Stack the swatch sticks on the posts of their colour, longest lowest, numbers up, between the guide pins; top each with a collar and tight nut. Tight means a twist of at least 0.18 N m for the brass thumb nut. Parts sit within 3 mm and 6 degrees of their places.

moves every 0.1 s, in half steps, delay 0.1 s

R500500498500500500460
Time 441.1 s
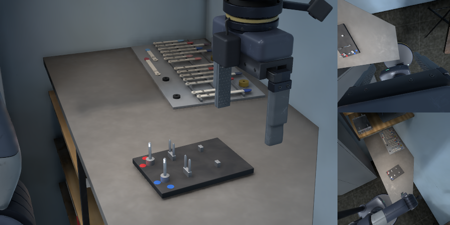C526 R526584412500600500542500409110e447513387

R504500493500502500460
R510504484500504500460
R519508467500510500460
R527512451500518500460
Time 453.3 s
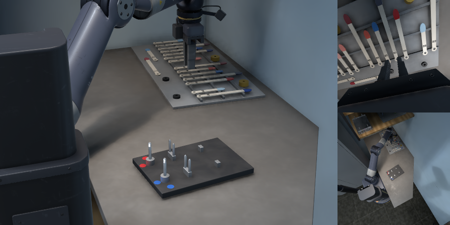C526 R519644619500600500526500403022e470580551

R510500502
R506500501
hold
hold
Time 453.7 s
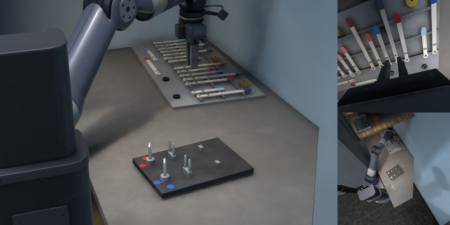C526 R521644620501600500526499404022e471581552

R500500500
hold
hold
hold
R501506494
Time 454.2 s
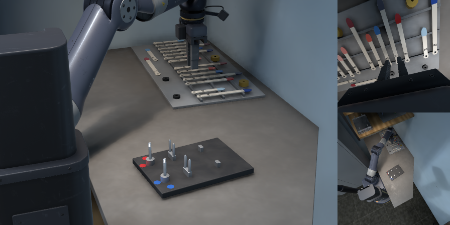C526 R521644620501600500527499404022e471582552

R502514490
R503522488
R502524490
R501520494
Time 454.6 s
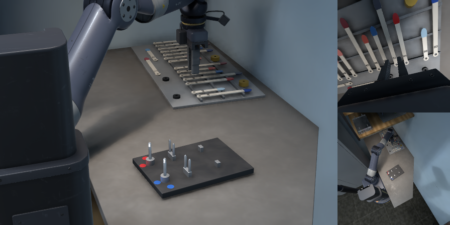C526 R522648618501600500527499404022e471581551

R501512496
R500506498
hold
hold
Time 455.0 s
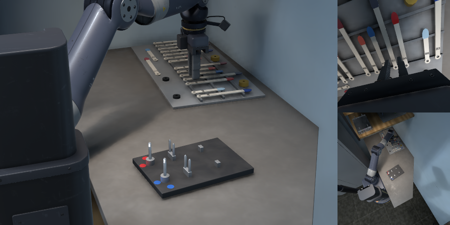C526 R522651618501600500527499404022e472581551

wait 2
R498502500
R498506500
R498510498
R500510498
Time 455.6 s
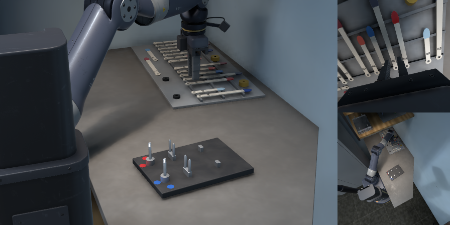C526 R522652618501600500526499404022e472581551

R500510498
R498510500
R498510500
R500510498
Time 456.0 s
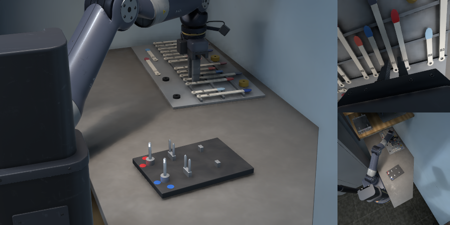C526 R522654618501600500526499404022e472582551

R500510498
R500498498
hold
R500498500500500500500
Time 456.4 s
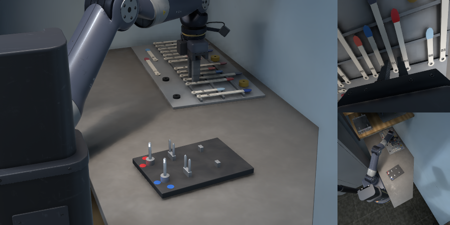C526 R522655618500600500527500404022e472582551

hold
hold
R498498498
R498496498
R498490498
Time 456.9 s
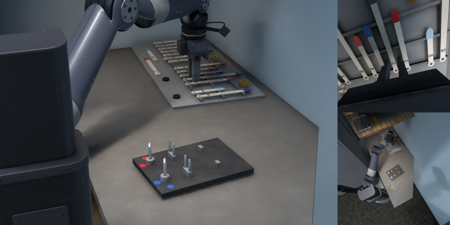C526 R522655618500600500527500404022e472582551

R500488500
R500490500
hold
hold
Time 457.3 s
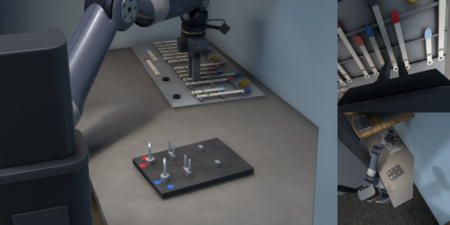C526 R522653618500600500527500404022e472582551

R498498498500500500478
hold
hold
hold
hold
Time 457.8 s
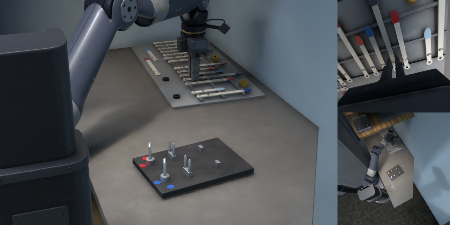C526 R522653618500600500527500404011e472581551

hold
R498488498
R500474492
R498462473
R495458450
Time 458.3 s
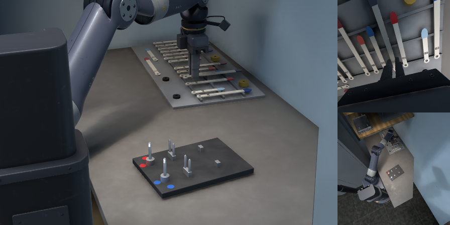C526 R522650617500600500527500404011e471581550

R492466425500498500500
R491476404500496500500
R489484393500496502500
R489488391500496502500
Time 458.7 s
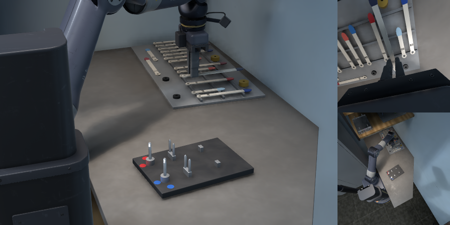C526 R520643599500600500528500404011e467569539

R489492391498496500500
R489492391498496500500
R489490391500496500500
R489490393500494500500
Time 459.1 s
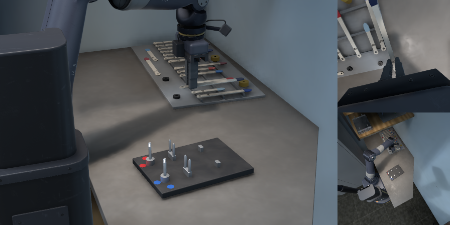C526 R517642576500600500531500405011e460558523

R489490393498494500500
R489488391498496502500
R491486392498496502500
R490486395498494500500
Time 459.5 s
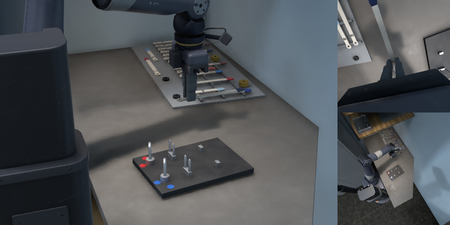C526 R515639552500600501535501406011e451552509

R489486393
R489486393500496500500
R491486392500494500500
R491490394
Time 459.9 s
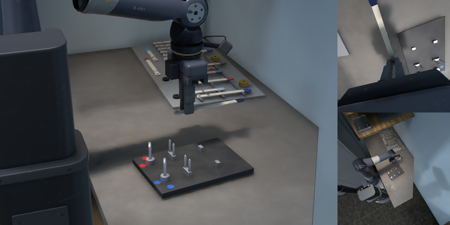C526 R512637529500600501538501408011e440549499

R490494395498496502500
R492496398
R494498408496498499500
R493498421496498499500
